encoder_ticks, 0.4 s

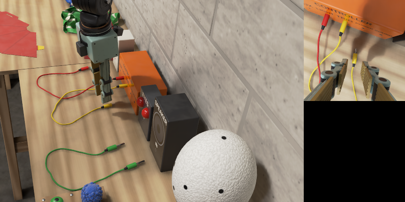R joints -38 53 96 -6 25 31, 723 514 70, 11 3 -99, 21 -98 0, 34. Torso joints 162. Camera 465 -554 912, 29 73 -62, 95 -31 9
1620,2651,3139,1976,2335,2403,34,162

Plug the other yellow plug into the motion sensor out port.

1620,2677,3138,1970,2311,2410,24,162
